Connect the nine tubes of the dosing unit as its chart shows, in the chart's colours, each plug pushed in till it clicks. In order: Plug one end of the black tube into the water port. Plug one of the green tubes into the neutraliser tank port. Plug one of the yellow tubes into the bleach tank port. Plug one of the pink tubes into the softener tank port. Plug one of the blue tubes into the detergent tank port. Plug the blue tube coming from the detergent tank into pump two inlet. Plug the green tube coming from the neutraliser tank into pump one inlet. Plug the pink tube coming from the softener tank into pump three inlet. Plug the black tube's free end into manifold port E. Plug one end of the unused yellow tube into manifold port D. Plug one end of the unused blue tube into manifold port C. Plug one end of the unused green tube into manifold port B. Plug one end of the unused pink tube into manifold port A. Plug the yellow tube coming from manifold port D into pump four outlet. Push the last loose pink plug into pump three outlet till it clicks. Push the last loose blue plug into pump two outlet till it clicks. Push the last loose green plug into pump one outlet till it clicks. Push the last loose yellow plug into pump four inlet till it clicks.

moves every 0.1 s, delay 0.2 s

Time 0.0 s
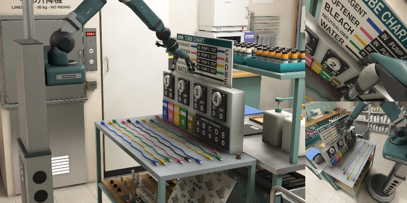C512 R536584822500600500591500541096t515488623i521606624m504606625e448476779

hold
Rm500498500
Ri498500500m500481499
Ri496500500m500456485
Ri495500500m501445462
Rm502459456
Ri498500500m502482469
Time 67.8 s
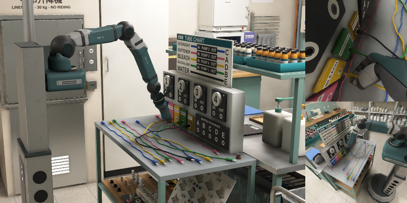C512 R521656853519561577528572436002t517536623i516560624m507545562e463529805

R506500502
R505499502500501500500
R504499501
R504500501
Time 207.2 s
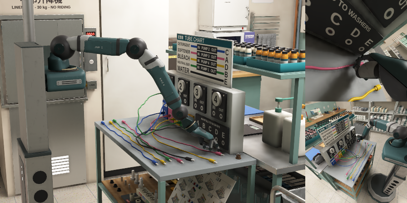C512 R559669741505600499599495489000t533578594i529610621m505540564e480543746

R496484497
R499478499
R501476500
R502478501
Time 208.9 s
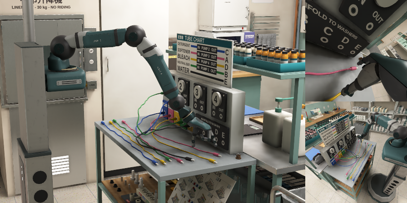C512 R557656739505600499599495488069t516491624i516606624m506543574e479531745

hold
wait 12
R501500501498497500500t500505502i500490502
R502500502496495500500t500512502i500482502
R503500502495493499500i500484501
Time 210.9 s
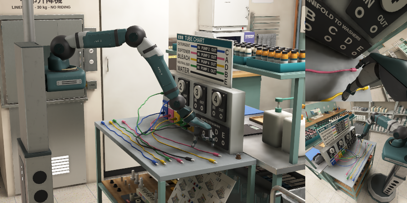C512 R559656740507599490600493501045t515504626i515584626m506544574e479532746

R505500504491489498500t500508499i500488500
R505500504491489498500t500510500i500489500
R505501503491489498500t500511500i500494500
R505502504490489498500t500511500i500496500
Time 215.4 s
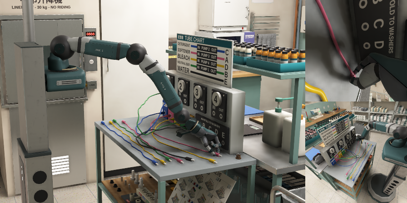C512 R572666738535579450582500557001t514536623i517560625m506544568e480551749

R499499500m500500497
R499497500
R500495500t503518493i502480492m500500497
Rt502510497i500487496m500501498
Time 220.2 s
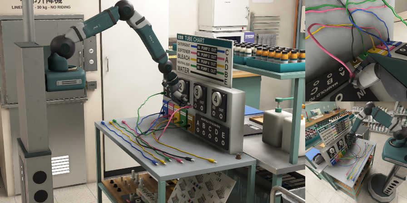C512 R544625807574560470474567569003t516535624i516560625m507545562e464503784

R504500502
R504500502
R504500502
R504500502
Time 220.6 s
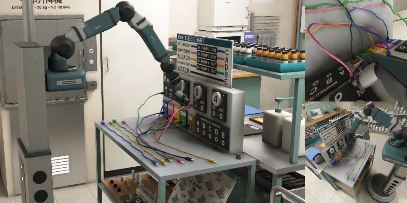C512 R546625808573561469474567570003t516535624i516560625m507545562e465505784

hold
hold
Rt500514495i502486495
Rt501517494i503483494
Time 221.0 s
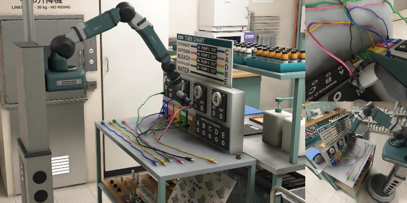C512 R547625808573561469474567570003t516534624i516560625m507545562e465505784

Rt501523491i504478491
R502499500t502526488i505474488
R503499500t503529486i506472486
hold
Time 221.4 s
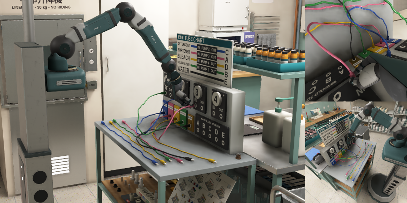C512 R547625808573561469474567570002t516535624i516559625m507545562e465505784

Rt502528487i506471486
R503500500
R504500501
R505499501
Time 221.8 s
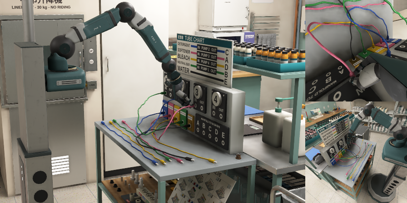C512 R547625808573561469473567570001t516536624i516560625m507545562e465505784

R506499501
R507499502
R508499502
R505500501
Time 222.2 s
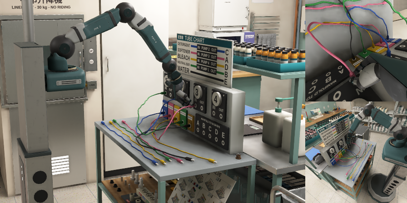C512 R548625808573561469473567570001t515536623i516560625m507545562e466506784

hold
hold
hold
R502499500t501515495i503484494
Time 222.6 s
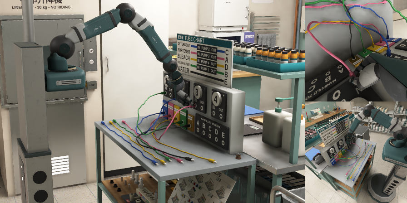C512 R548625809573561469473567570001t516536624i516560625m507545562e466506785

R500500500t499500500i500499500
R499500499500500500500t500498500i500502500
R497500499t500496500i499504500
R494500497499499501500
R491501496498498502500
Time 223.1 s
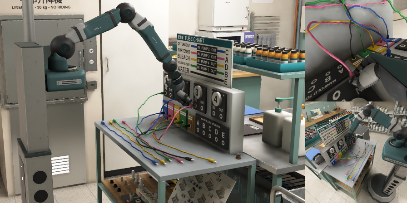C512 R548625808573561469473567570006t515533624i516562625m507545562e465506784

R491501496498498502500t500498500m500499503
R493501497t500498500m500499504
Rm500499508
Rm500501505
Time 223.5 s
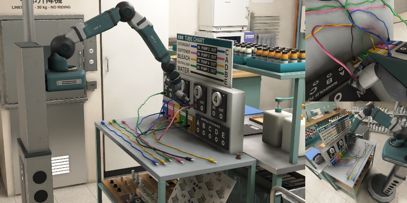C512 R545625807572562470470568567009t515531624i515564625m507544564e465504784

Rm500500503
Rm500500502
Rt500504500i501495500m500500505
hold
Ri501495500
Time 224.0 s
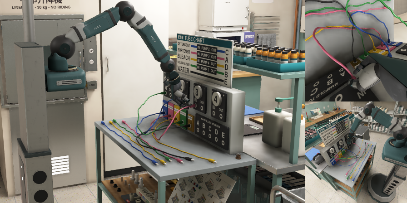C512 R544625807572562470470568567009t515529624i515564625m507543570e465504784

R500501500t499503500i500495500
Ri500495500
Rt500503500i500495500
Rt500501500i500495500
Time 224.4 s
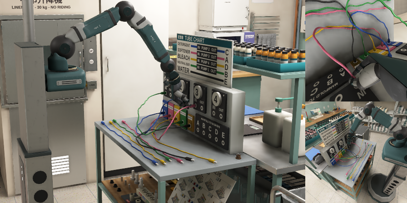C512 R544626807572562470470568567002t515534624i516558626m507544574e465504784

Rt501505499i501494498
Rt502518493i504481491m500500497
Rt504532485i507468482
Rt504535483i507466480m500500497
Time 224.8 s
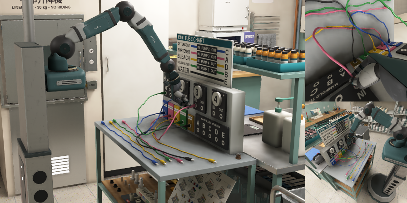C512 R544626807572562470470568567000t515535624i516554626m507544574e465504784

Rm500500497
Rm500500497
R501500500m500500497
R502500501500499500500i507465480m500500497
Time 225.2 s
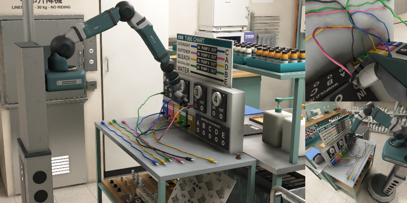C512 R544626807572562470470568567000t516537624i517554625m507544569e465504784

R503500502
R505499503t504534483m500500497
R508498504
R510498504t504535482i507465479m500500497
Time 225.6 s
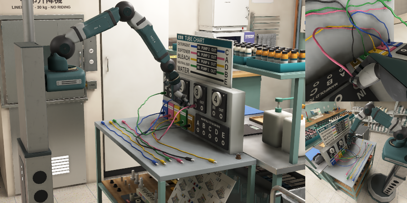C512 R544626807572562470470568567000t516536624i517553626m507544567e465505784

R513498505
R515498506
R516497507
R517498507
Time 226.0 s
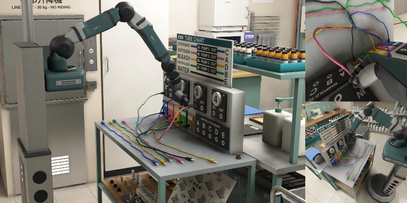C512 R545625807572563470469568567000t516536624i517553626m507544563e465506784

R517498506
hold
R515498503
hold
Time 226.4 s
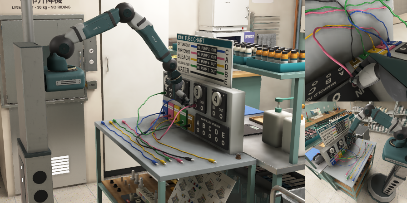C512 R546625808571563470469568567000t516536624i517553626m507544563e465506785

hold
R507500500
R500502498
R499502497
R500502498
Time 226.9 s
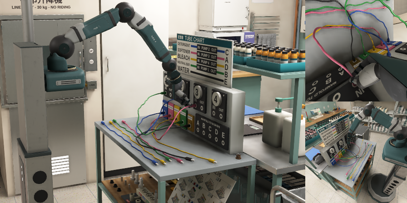C512 R545625808572562470470568567000t516536624i517553626m507544563e465505785

R501501499
hold
R501501499
R500500500
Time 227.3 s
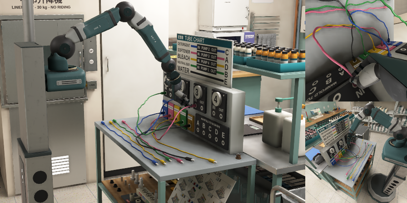C512 R545625808573562470470568567000t516536624i517553626m507544563e465505784

hold
hold
hold
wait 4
Rm500501499
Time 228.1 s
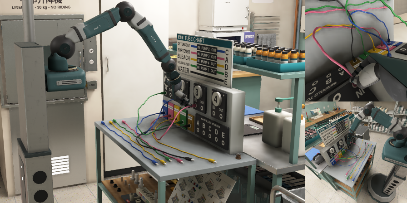C512 R545625808573562470470568567000t516536624i517553626m507545563e465505784

Rt503531486i506470483m500501501
R500501499t501514494i502487493m500500504
Rt500497500i499507499m500499509
Rt500491501i499513500m500499506
R500500500t500490501i499514500
Rt500491501i499509501m499500502
Rt500497500i500502500
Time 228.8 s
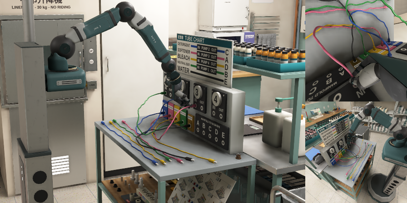C512 R545625808573562470470568567009t515530624i515564625m507544570e465505784

Ri500499500m500500502
R497496502500499500500t500501500m500500502
R492490506500498500500t500501500m500500502
R486483506
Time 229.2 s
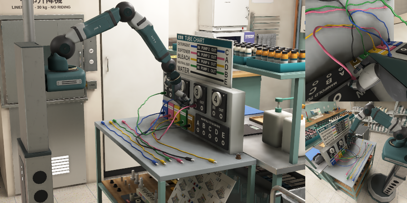C512 R545625808573562470470568567014t515526625i515567625m506544572e465504784

R482479502500499500500m500500501
R477475492501501500500
R472473481502505500500
R477487467506514498500
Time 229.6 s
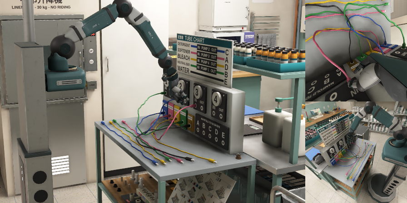C512 R538617808573562472469568567013t515527625i515567625m506543574e459495784

R488510454511524496500
R499528447514531495500
R504533446516533494500
R504532447516532494500
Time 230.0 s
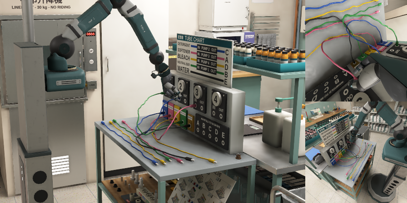C512 R531616794568563461489560579013t515527625i515567625m506543574e458491776

R504529446516532493500
R504528446517532492500
R505527446517531491500
R505527445517530491500
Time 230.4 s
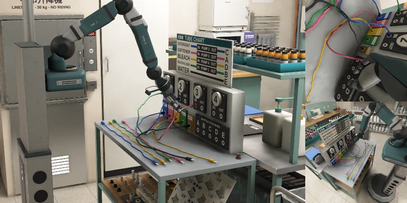C512 R533629771552569449534539586013t515527625i515567625m506543574e467500766

R504528444517529491500
R503529448514526491500
R503528454511520493500
R503528461507515495500
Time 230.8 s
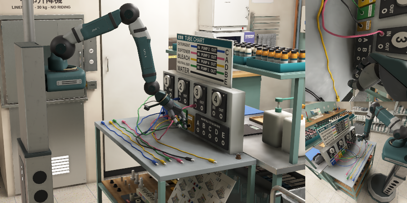C512 R534641749537576447572512569013t515527625i515567625m506543574e474512753

R502527465504511496500
R501524472502508498500
R501518480501505499500
R501511488
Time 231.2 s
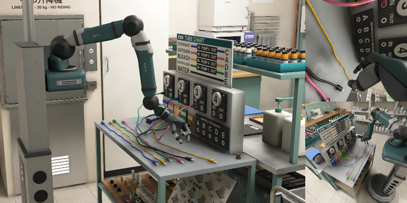C512 R535653733532579448585501553013t515527625i515567625m506543574e477524744

hold
R500501499
hold
hold
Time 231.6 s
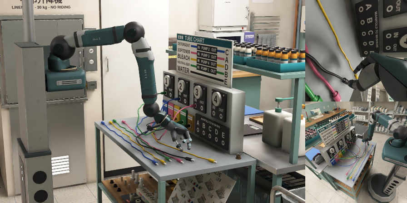C512 R536657729530579447586500550013t515527625i515567625m506543574e478527743

R501504498500500500500
R503511494500501500500
R505516490500502499500
R505519489
R505516491500501500500
